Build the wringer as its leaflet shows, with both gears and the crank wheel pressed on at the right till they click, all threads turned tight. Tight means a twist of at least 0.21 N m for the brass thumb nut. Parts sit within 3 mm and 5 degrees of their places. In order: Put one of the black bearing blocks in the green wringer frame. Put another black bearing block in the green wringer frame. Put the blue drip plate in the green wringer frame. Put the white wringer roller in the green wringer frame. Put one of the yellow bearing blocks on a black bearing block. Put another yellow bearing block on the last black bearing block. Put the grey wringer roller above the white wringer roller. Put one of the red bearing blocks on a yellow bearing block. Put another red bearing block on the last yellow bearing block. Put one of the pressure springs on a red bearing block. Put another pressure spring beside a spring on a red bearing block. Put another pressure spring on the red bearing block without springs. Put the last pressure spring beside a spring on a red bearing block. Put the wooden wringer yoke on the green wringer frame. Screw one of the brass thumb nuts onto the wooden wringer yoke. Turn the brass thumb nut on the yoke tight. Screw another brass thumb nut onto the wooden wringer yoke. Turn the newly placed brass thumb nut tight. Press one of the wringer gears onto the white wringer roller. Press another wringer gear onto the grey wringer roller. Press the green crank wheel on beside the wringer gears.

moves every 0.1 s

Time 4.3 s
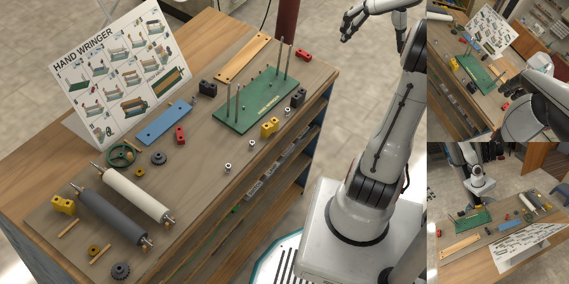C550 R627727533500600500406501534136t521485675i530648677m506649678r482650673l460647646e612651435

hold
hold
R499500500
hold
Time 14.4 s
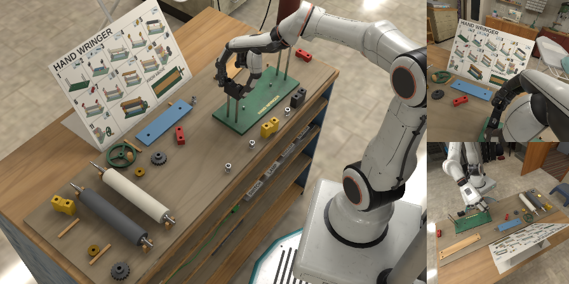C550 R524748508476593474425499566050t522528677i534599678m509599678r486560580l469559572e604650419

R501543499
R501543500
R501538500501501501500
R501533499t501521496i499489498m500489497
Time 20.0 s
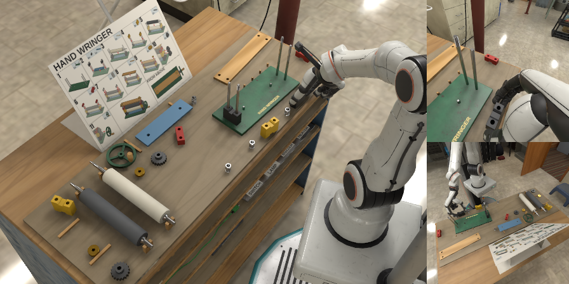C550 R579776528458590506556521580059t521526677i533606678m509607678r486557594l469556585e605651414

Rt500504500i500494500m500495500
Rt500500499i500499500m500500501
Rt500510498i499495499m500497499r500500498l501500498
Rt501521496i499491498m500492498r500500496l501501496
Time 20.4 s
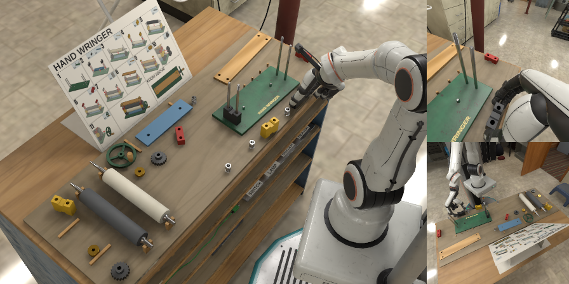C550 R579777528458590507557521580055t521527677i534603679m509604678r486557594l469556585e605651414

Rt502528494i499487497m499488496r500500496
Ri499487497r500500496l501501496
Rt502527494i498485497m499486496r500500496l501501497
Rr500500496l501501497
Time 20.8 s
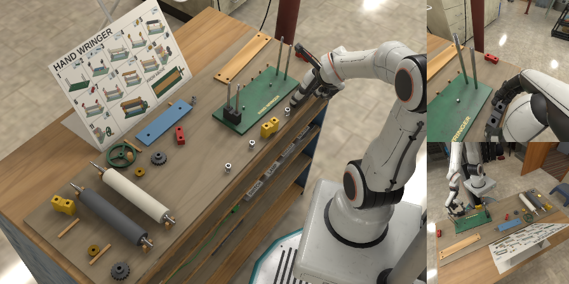C550 R579777528458590507557520580048t523532676i534599678m508604678r486557588l470557579e605651414

R500501501i498489498m501485496r500501496l500501497
Rt500525494i498491498r500501496l500500497
Ri498492498r500501496l500500497
Rr499501496l500501497
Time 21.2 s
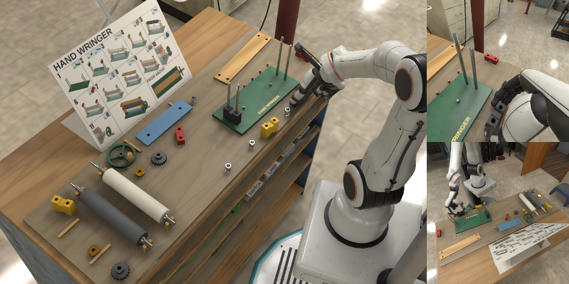C550 R579777528458591507557520580047t523532676i534597677m508604678r486558584l470558575e605651414

hold
R499498500t499525494r499501498l500501498
R499492499r500502498
R502485499500498500500
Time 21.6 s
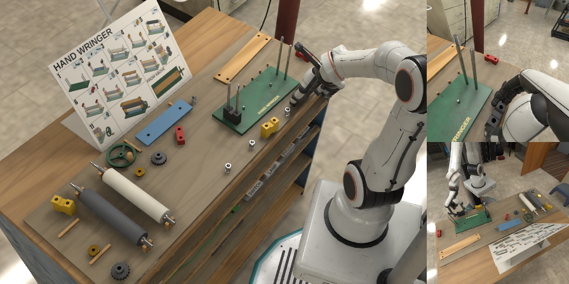C550 R579776528458591507557520580047t523532676i534597677m508604678r486559581l469559573e605651413

R506480498500494499500
R508479498500490500500
R509483498500488500500
R510486498500487500500t498524494m501484495r499501499
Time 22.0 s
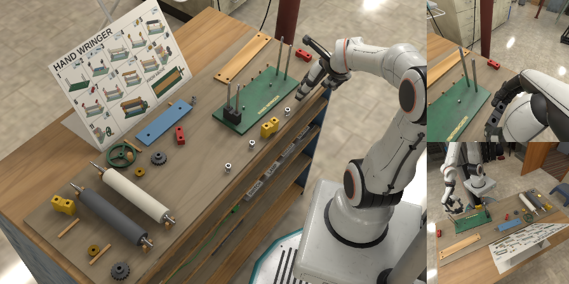C550 R583767527458591501546520586047t523532676i534597677m508604678r486560580l469559573e605651406

R511487497500486500500
R512486497500486499500
R512484497500484499500
R512483497500483499500
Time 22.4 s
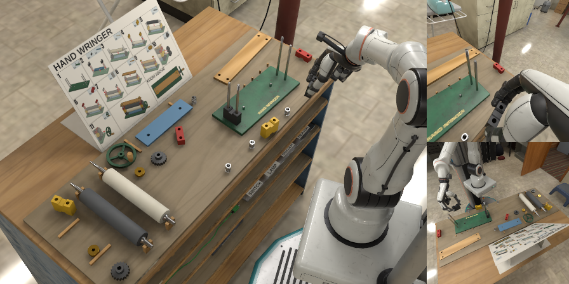C550 R588761525460591492526520595047t522532676i534597677m508605678r485561579l469559572e603652405

R513483497500482500500
R511483498500481500500
R509482500500481499500
R506482502500481499500
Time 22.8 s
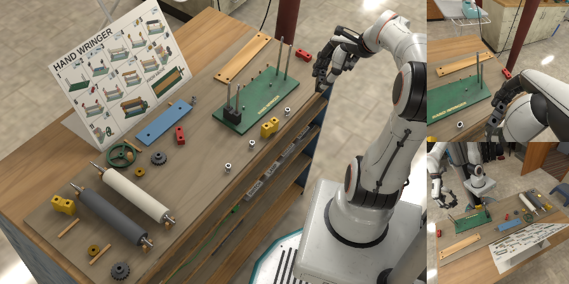C550 R592754524463591483502519598047t522532676i534597677m508605678r485561579l469559572e602651408

R503483505499482500500
R498483508499482500500
R494483511500482499500
R489484515500482499500
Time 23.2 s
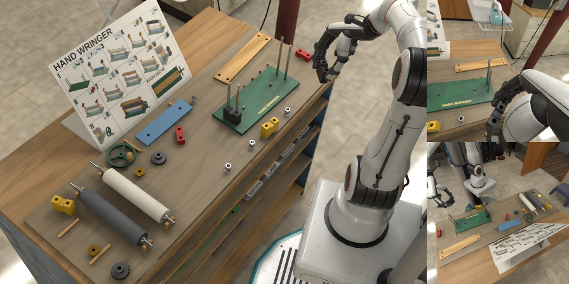C550 R593746527472592473472519594047t522532676i534597677m508605678r485561579l469559572e604650417

R484484518500483500500
R479484522500483500500
R476483524500483500500
R474483526500482500500
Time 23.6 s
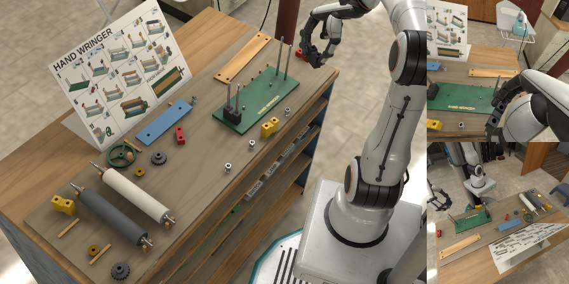C550 R585738536481592467448520583047t522532676i534597677m508605678r485561579l469559572e606651432

R474482526500482500500
R474482525500482501500
R474483524500483501500
R475485524500483500500
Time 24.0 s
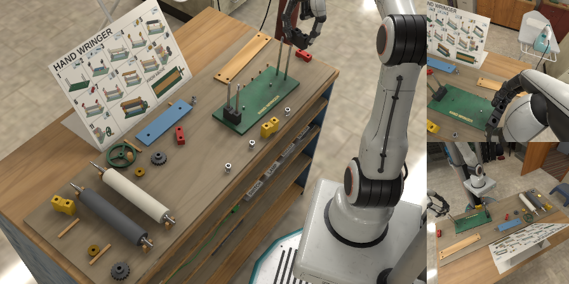C550 R574731548492592462427520565047t522532676i534597677m508605678r485561579l469559572e605656451

R477490522500485500500
R485501514500490501500
R493510505501496501500
R499509500501499501500
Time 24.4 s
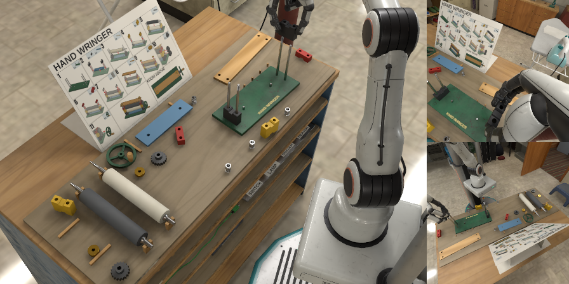C550 R568731555499592462417521552047t522532676i534597677m508605678r485561579l469559572e602662463

hold
Rt498524494m501483494
hold
R500499499
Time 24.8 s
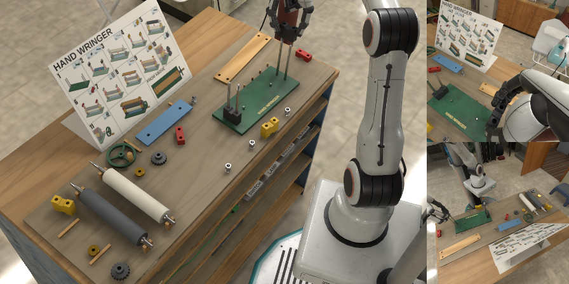C550 R568732555499592462417520552047t521532676i534597677m509605678r485561579l469559572e602662463

hold
hold
R499498498
hold
R500499498
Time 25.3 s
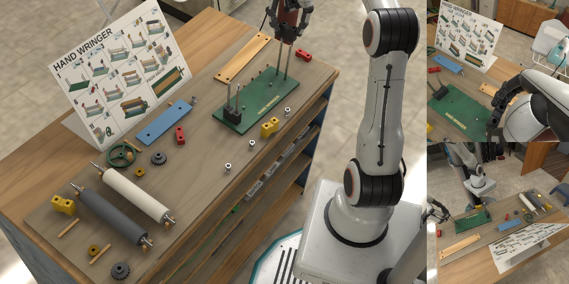C550 R568731554498592462417520552047t521532676i534597677m509605678r485561579l469559572e602662462

hold
hold
R500500497503502499500
R500503496506503498500
R499505496505502498500
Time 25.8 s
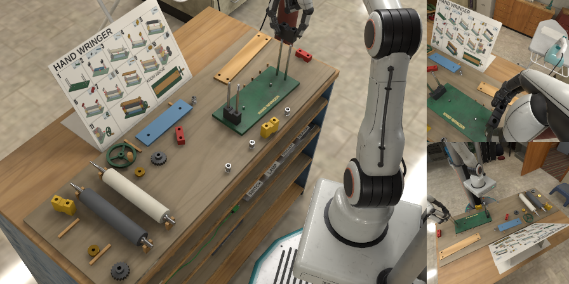C550 R568732554499594466419519555047t521532676i534597677m509605678r485561579l469559572e602660458

R500507498
R500508500
R500507499
R500507498
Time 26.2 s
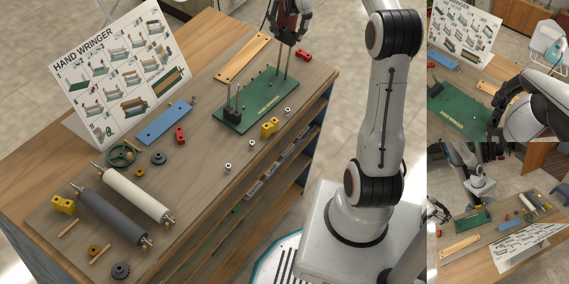C550 R568736554500594467419519556047t521532676i534597677m509605678r485561579l469559572e602659458

R500506499t500524494
R500503499
hold
R500499499
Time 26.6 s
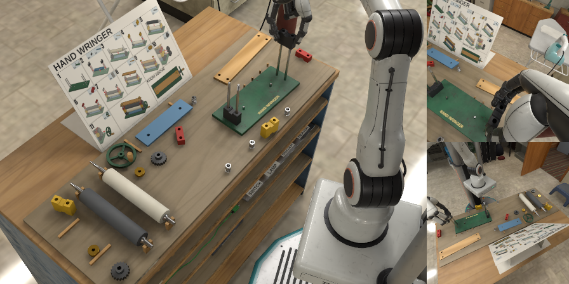C550 R568738554500595467419519556047t521532676i534597677m509605678r485561579l469559572e602659458

hold
R500501499
R500512499
R500525499499501501500
R500536499498501502500
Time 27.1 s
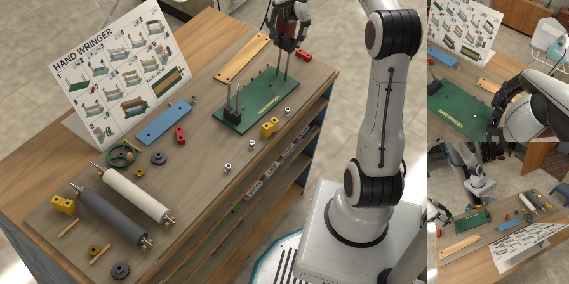C550 R568744554499594467419519556047t521532676i534597677m509605678r485561579l469559572e602660459

R501541499498500502500
R501544499498500501500t501524495m500482494
R500544499499501501500
R500539499499501502500
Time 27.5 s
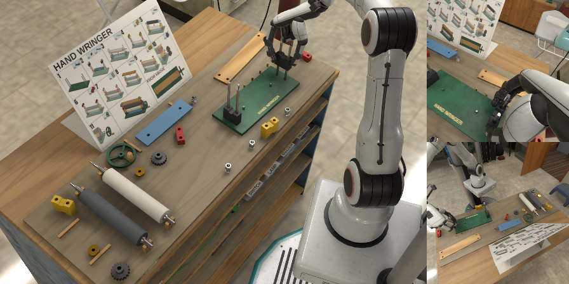C550 R568763554497593463419519555047t521532676i534597677m509605677r485561579l469559572e602664466

R500532499t501518496i499495499m500487496
R500521499500501501500t500506499i500498500m500496499
R500512499t500499500i500501500m500501500
R500505498t500499500i500501500m500501500
